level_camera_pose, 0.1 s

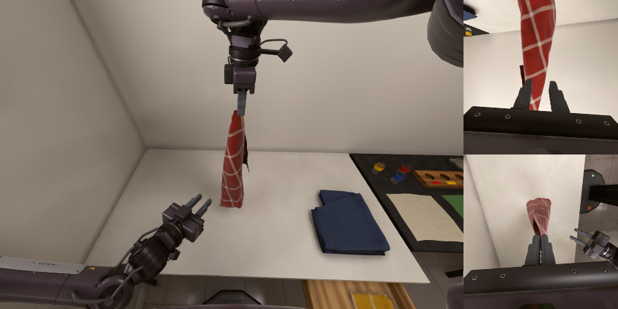R 26 247 411, -2 100 0, -1 0 -100, 2. L -92 495 269, 46 29 84, -88 -1 48, 28. Base. Head 0 46. Camera 1646, 0 72 69, 100 0 0
R507562353498600500499500400002 L477624317546529584412499548028 B500500500 E500500

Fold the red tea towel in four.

R507561353499600500500500400004 L480625316540525588409500542028
